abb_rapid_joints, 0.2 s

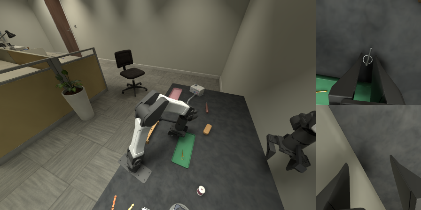R joints 0 26 71 84 88 -1, 399 -296 127, -2 3 -100, -1 100 3, 75. L joints 24 19 106 61 98 -54, 350 234 32, -3 17 -99, 98 19 0, 22. Camera -88 46 657, 65 42 -63, 54 -84 0
T_ROB_R: MoveAbsJ [-0.2,26.1,71.2,83.6,88.1,-0.7], vmax, fine, tool0;
T_ROB_R: g_MoveTo 75.0;
T_ROB_L: MoveAbsJ [24.2,18.7,105.6,61.4,97.9,-54.4], vmax, fine, tool0;
T_ROB_L: g_MoveTo 21.5;

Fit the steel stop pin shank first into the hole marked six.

T_ROB_L: MoveAbsJ [24.3,19.2,106.3,59.8,98.2,-54.1], vmax, fine, tool0;
